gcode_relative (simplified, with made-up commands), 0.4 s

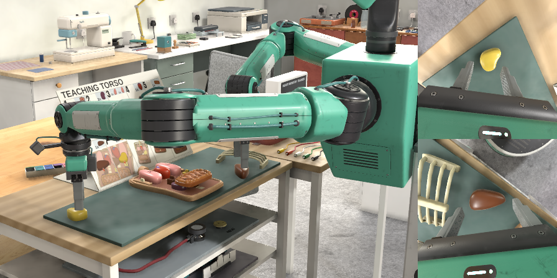R 434 -16 840, 0 -1 -100, -60 80 -1, 92. L 644 448 836, 0 1 -100, 61 -79 0, 51. Camera -296 1529 1411, 46 -84 -29, -88 -47 0

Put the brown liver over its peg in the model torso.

T1 G91 G1 X1.4 Y-0.7 Z-24.5 A0.4 B-0.1 C-0.1 S91.5
T2 G91 G1 X-0.1 Y-0.2 Z0.2
